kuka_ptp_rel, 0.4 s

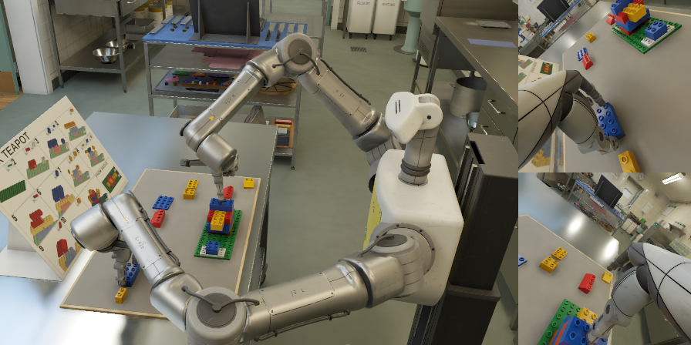R joints 133 31 -126 91 -67 98 -35, 543 -130 967, 1 -24 -97, 7 -97 24, 76, tips 8 -13 132, 16 112 134, 6 47 80, -11 44 71. L joints 74 54 -54 84 111 -75 -44, 697 187 878, 0 0 -100, -6 100 0, 39, tips 12 -13 134, 17 -87 136, 7 -48 68, -11 -46 60. Torso joints 547. Base. Camera 241 1046 1702, 14 -85 -50, -98 -18 3

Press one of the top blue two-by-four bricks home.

R: PTP_REL {A1 1.24, A2 2.07, A3 0.74, A4 0.33, A5 0.79, A6 -0.14, A7 -1.40}
R: GRIP(64.0)
R: SET_thumb({thumb_x 0.6, thumb_y 5.8, thumb_z -0.7})
R: SET_index({index_x 0.0, index_y -5.5, index_z 0.9})
L: PTP_REL {A1 0.97, A2 1.84, A3 -0.29, A4 3.24, A5 -1.02, A6 2.13, A7 6.20}
L: GRIP(23.4)
L: SET_thumb({thumb_x 0.0, thumb_y 1.2, thumb_z 0.0})
L: SET_index({index_x 0.1, index_y -0.4, index_z 0.9})
